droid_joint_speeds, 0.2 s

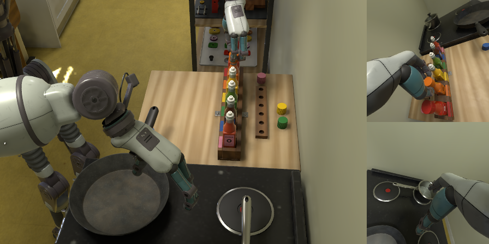R joints 100 49 -84 94 -116 71 -132, 805 -245 325, 0 0 -100, 100 0 0, 119, tips 21 -14 152, 30 130 154, 6 130 155. L joints 107 78 -107 107 99 -45 -17, 620 401 192, -2 0 -100, -76 65 1, 38, tips 21 -29 153, 34 -86 155, 9 -87 155. Torso joints 555. Base. Camera 1191 -673 1084, -42 56 -71, 83 55 -5

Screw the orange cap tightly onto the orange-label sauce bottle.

[0.01, 0.00, 0.01, 0.00, 0.00, 0.01, 0.00, 0.00, 0.000, 0.000, 0.000, 0.000, 0.000, 0.000, 0.000, 0.000, 0.000, 0.25, 0.07, -0.26, 0.38, -1.33, 0.05, 2.08, 0.69, 0.000, 0.000, 0.000, 0.000, 0.000, 0.000, 0.000, 0.000, 0.000, -0.004, 0.000, 0.000, 0.00]
